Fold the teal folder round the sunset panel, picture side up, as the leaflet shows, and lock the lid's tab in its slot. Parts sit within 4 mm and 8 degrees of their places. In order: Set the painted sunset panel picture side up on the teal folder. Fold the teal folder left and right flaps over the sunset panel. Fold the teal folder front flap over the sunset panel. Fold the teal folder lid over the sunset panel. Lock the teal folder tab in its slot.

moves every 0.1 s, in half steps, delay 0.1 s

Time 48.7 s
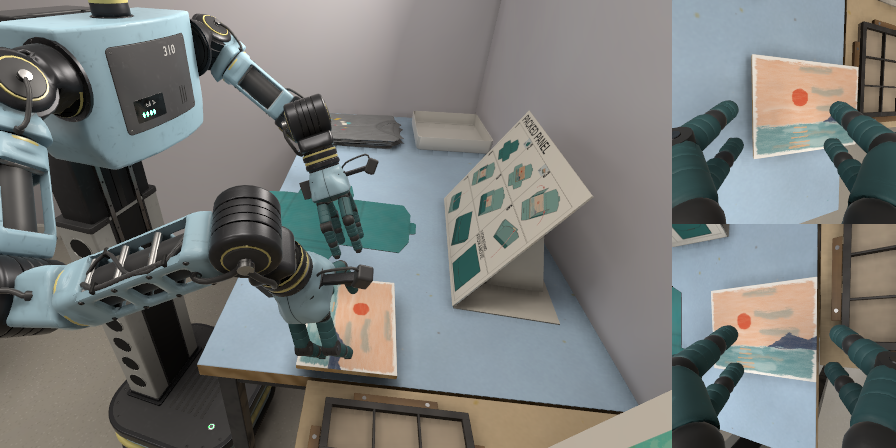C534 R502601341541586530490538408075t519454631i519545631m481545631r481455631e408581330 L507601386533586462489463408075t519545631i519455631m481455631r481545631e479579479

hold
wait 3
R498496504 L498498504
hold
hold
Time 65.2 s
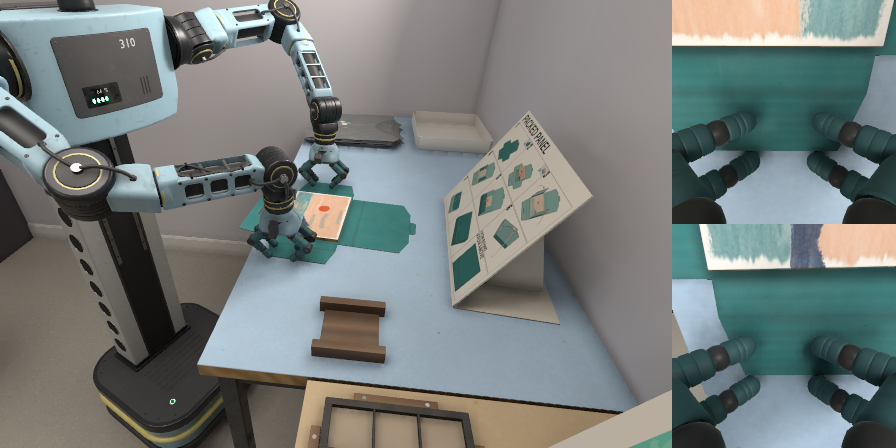C534 R474634417502600508598500480038t519473612i519527612m481527612r481473612e403573382 L494634498498600492402500520038t519527612i519473612m481473612r481527612e461532553

R498474514 L493474488r500503501
R500472517 L492472486m500497501
R500472520 L492472483
R502472523 L492472479r500504501
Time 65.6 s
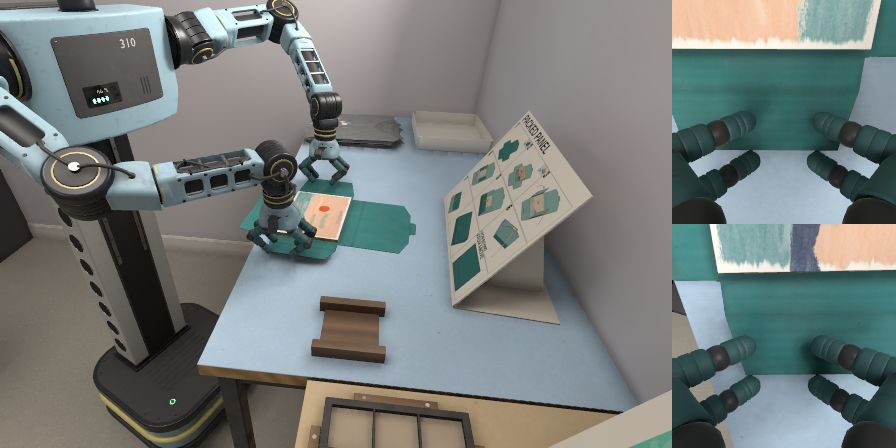C534 R474630417502600508598500480038t519473612i519527612m481527612r481473612e403572381 L494630497498600492402500520038t519527612i519473612m481473612r481527612e460532555

R502474526r500498501 L490474477r500504501
R503478528m500502501 L492476476
R503482528 L491480474
R502486526 L492484476r500505501
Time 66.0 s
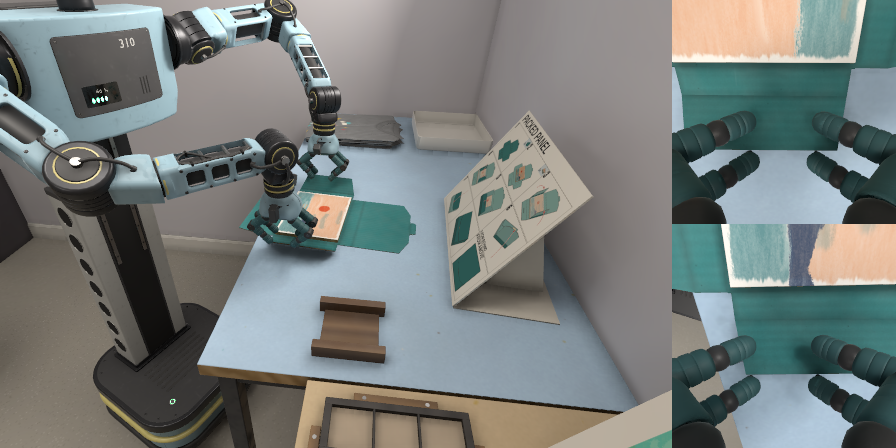C534 R475626420502600508598500480038t519473612i519527612m481527611r481473611e405571382 L494626495498600492402500520038t519527612i519473612m481473612r481526611e460531555

R501492522 L493490480
R500496510506498498500 L495494494496500501500r500505502
R495498494515498496500 L498496511485500504500
R492502479526500495500 L502500523475500506500
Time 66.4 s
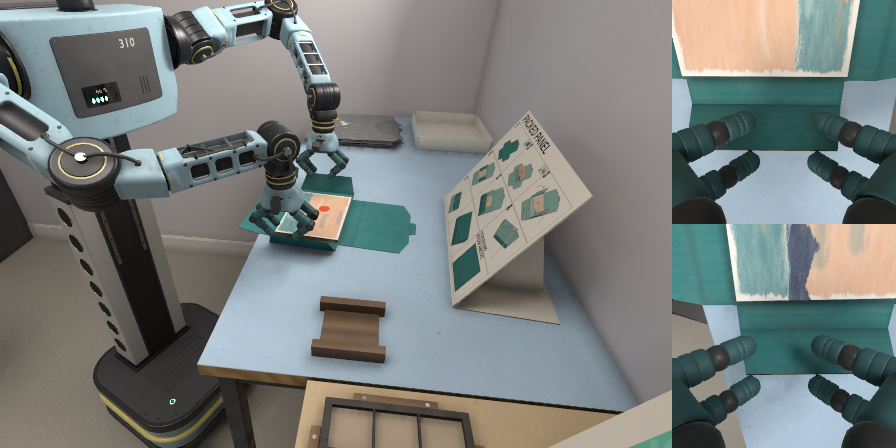C534 R475623423502600509598500480038t519473612i519527612m481527611r481473611e406570383 L493624492498600491402500520038t519527612i519473612m481473611r481527611e460530554

R490510470535500494500r500498502 L503508530466500508500r500503501e410632570
R489518466540500493500m500500499r500500499 L500518530460500507500m500501499r500500499e407638552
R490526470543500491500m500499499r500501499 L497528527458500507500r500499499e418610534
R493532478540500490500 L496534518460500507500r500499499e439580515
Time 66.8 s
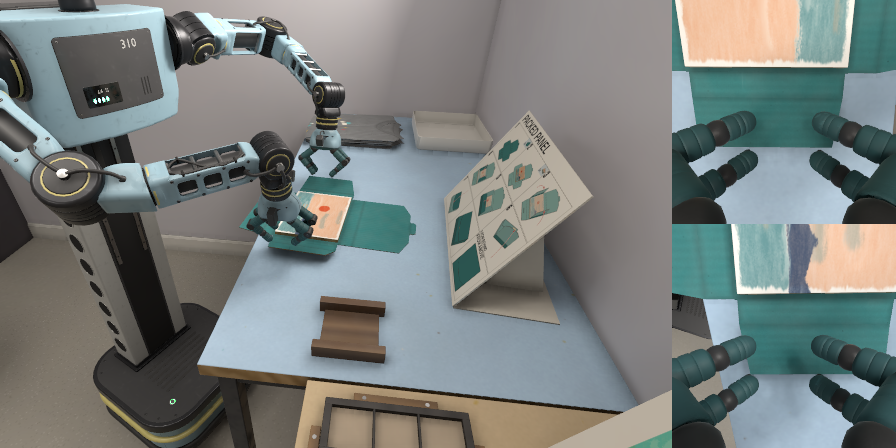C534 R474625420505597524598500480038t519473612i519527612m481528612r481471613e400574377 L494625496495597476402500520038t519527612i519473612m481471613r481529613e448547564

R497536490536500491500 L497536510465500506500r500499499e464552505
R498532497526500495500 L498530501474500505500
L499520498
hold
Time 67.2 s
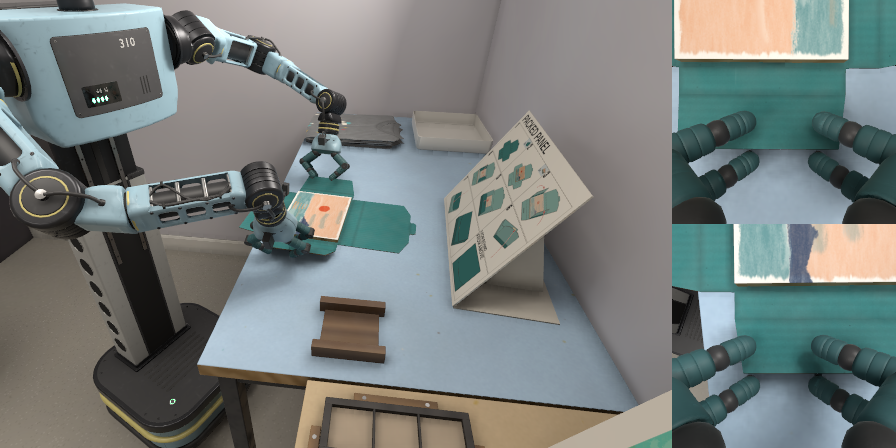C534 R474630418509590543598500480038t519473612i519527612m481527612r481473612e395579375 L494630498491590456402500520038t519527612i519473612m481472612r481527612e440558566

hold
hold
hold
hold
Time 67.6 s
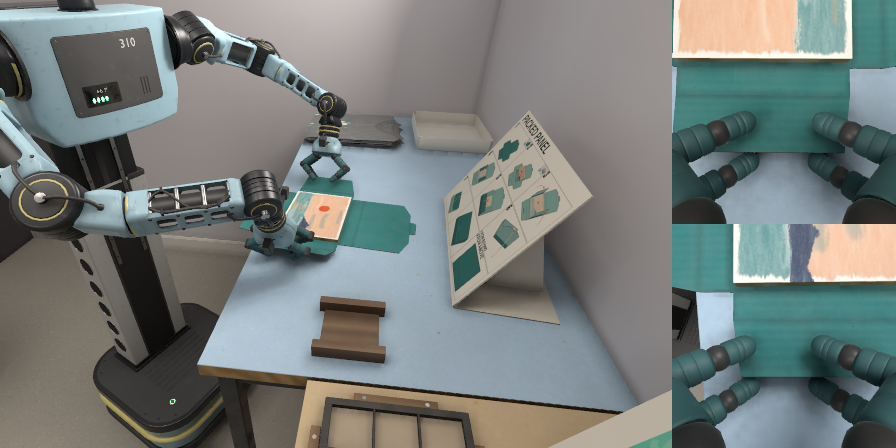C534 R474631418509588546598500480038t519473612i519527612m481527612r481473612e394579375 L494631497490588454402500520038t519527612i519473612m481472612r481527612e440559566

Le489526496
Le476556488
Le466578481
Le463588470
Le467584465
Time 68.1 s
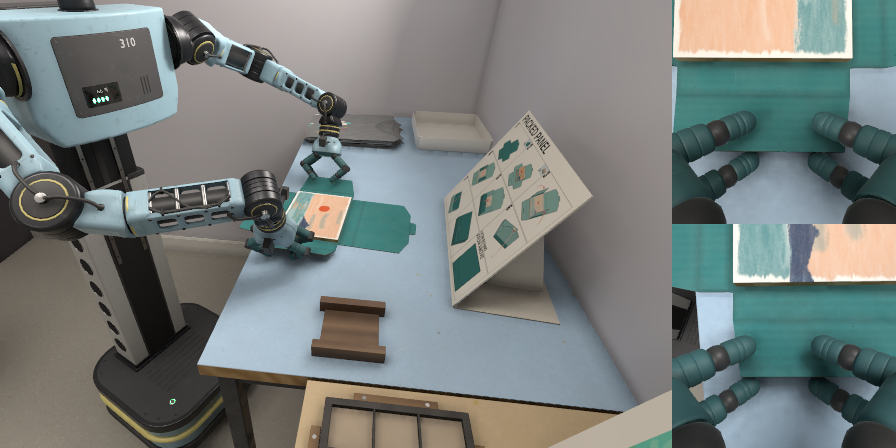C534 R474631418509588546598500480038t519473612i519527612m481527612r481473612e394579375 L494631497491588454402500520038t519527612i519473612m481472612r481527612e437565564

hold
Le488536481
L497498500
hold
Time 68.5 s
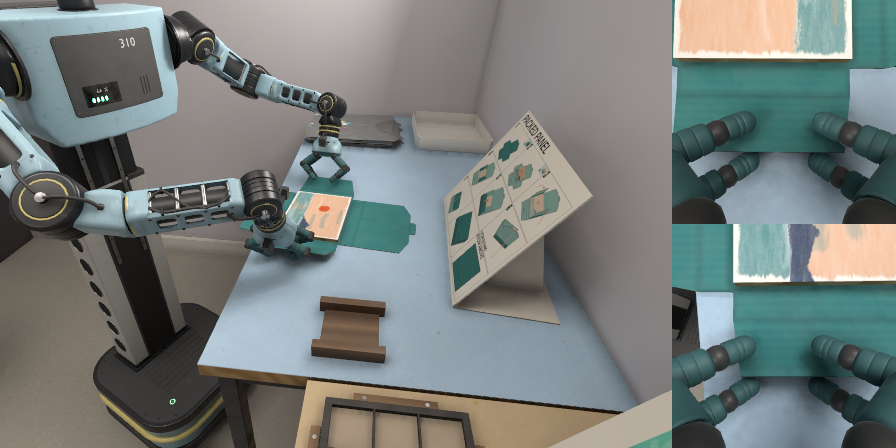C534 R474631418509588546598500480038t519473612i519527612m481527612r481473612e394579375 L494631497491588454402500520038t519527612i519473612m481472612r481527612e433576560

hold
hold
R498498504 L497498492
R500498510502502499500 L496496485
R501490514 L496488481
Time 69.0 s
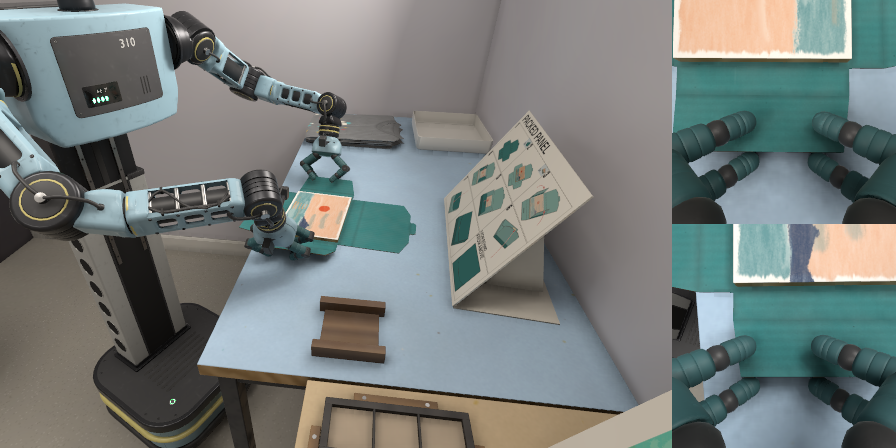C534 R474631418509588546598500480038t519473612i519527612m481527612r481473612e394579375 L494631497491588454402500520038t519527612i519473612m481472612r481527612e432577560

R500480517 L496480481
R503470520 L493470478
R502464526 L490466473
R504464532 L491464467
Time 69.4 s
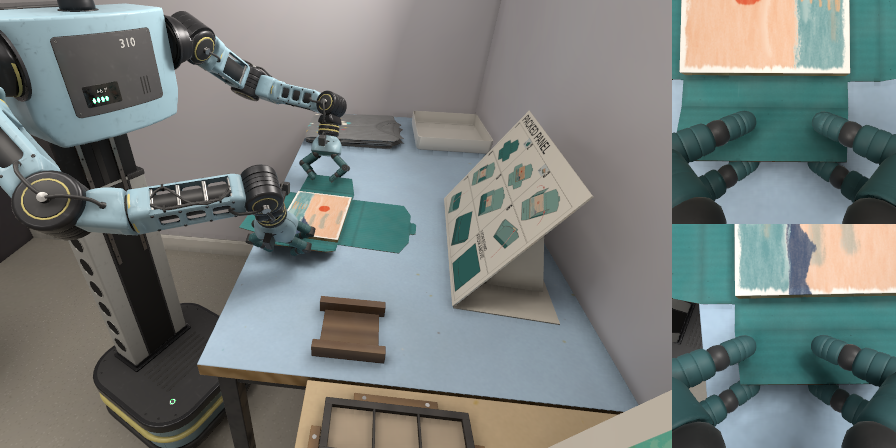C534 R475629420510588546598500479038t519473612i519527612m481527612r481473612e395579375 L494629494491588454402500520038t519527612i519473612m481472612r481527611e433576560

R505466536 L490466463
R506470538 L490470460
R505474541 L487474460
R505478541 L489478458498500501500r500501501
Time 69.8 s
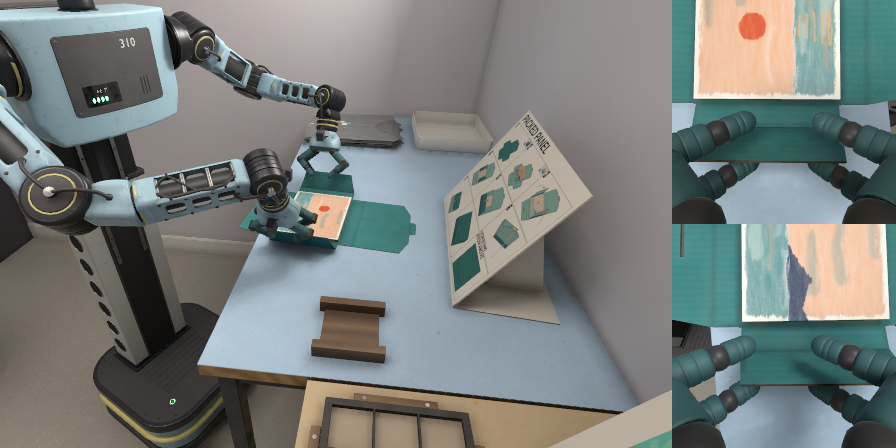C534 R476624426510588546598500479038t519473612i519527612m481527611r481473612e397578377 L492624489491588454402500520038t519527612i519473612m481472612r481527611e436575559

R505484541503500498500 L488482457496500501500
R507488542506500498500 L488486457494500502500
R507494542506500498500 L488492457493500500500
R507498542507500500500 L488498457493500500500
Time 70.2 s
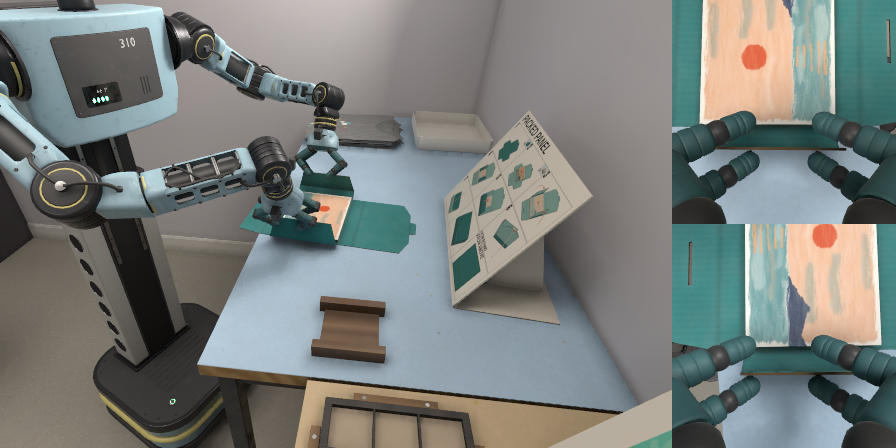C534 R477621432510588547598500479038t519473612i519527612m481527611r481473611e399577380 L491621482490588453402500520038t519527612i519473612m481473612r481527612e438576558

R505504541506500498500 L489504458493500500500
R506508538506500498500 L489508461493500500500
R503512535506500498500m500501501 L491512464493500500500
R503514530506500498500 L492514469493500500500e498522481
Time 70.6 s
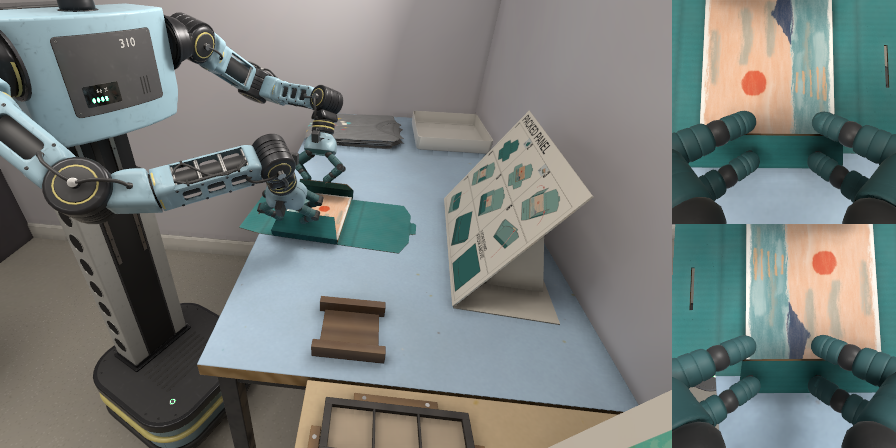C534 R479621439510586550598500480038t519473612i519527612m481527611r481473611e401577384 L490621476490586450402500520038t519527612i519473612m481473612r481527612e440577556

R501516524506500498500 L492516476494500502500
R502516516506500498500 L494514482494500502500
R499514508507500500500 L496514491494500502500
R498510501507500500500 L498510497493500500500
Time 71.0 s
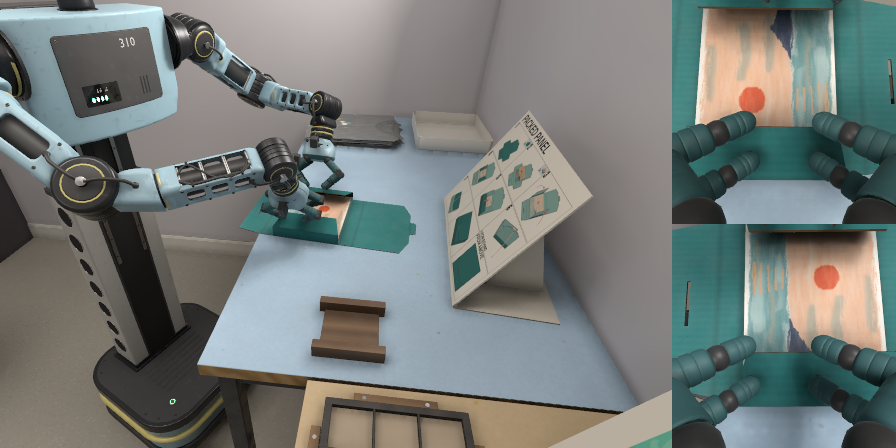C534 R479623443511584553598500480038t519473612i519527612m481527612r481473611e401578387 L489623471489584447402500520038t519527612i519473612m481473612r481527612e439580553

R498508497507500500500 L498508501493500500500
hold
hold
R498502497502502499500
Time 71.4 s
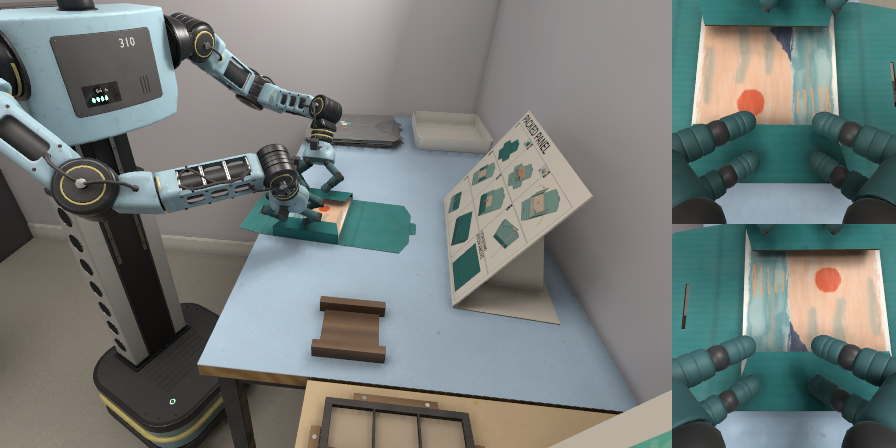C534 R479624444511582556598500480038t519473612i519527612m481527612r481473612e401579387 L489624471488582444402500521038t519527612i519473612m481473612r481527612e438581553

R497500500
R497500500
R497500500500500500500
R497500500503500500500 L496490505501498502500t500512511i500487513m500484515r500516514
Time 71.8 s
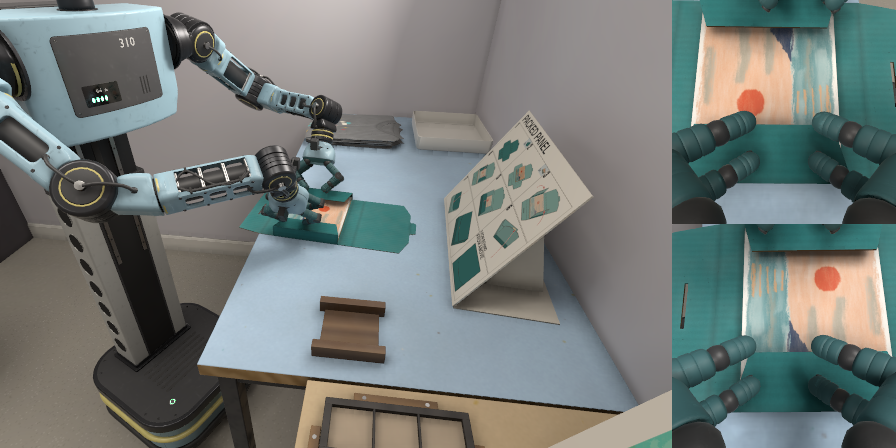C534 R479625443512582556598500479038t519473612i519527612m481527612r481473612e400580387 L489624471488582444402500520038t519527612i519473612m481473612r481528612e438581553

R497498500506500498500 L492474513504494505500t500522519i500476519m500470521r500530520
R496498498510500497500 L491464512507484510500t500535517i500464517m500457515r500543515
R496496498515500496500 L493464500510472517500t500526509i500473509m500470508r500527507
R495496496518500497500e490508490 L495472484512456526500i500483502m500485501
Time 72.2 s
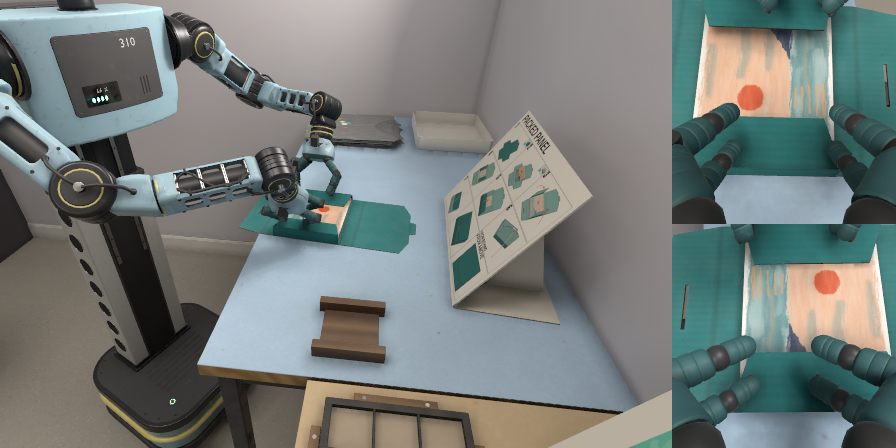C534 R479624443512581558598500479038t519473612i519527612m481527612r481473611e400580387 L488622472488583445402498518082t519550630i519451629m481448631r481554631e438580554

R495496496518500497500 L500476470513442535500t500506499r500501499
R495496496519500496500 L510478460514430542500t500502500r500499500
R495496496519500496500 L518478454515422546500e538520454
R496496498519500496500 L530482453516416548500m500503501e543524443
